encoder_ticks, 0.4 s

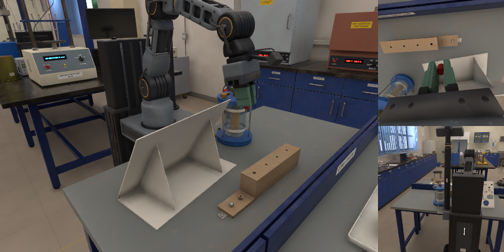R joints 5 12 97 3 58 -12, 533 -37 1146, 24 2 -97, 9 -100 0, 13. Torso joints 539. Base. Camera 875 -553 1334, -68 62 -39, 68 74 -3
2109,2184,3149,2078,2705,1916,13,539,0,0,2048

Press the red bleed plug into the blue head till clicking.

2005,2047,3288,2062,2704,1986,0,539,0,0,2048
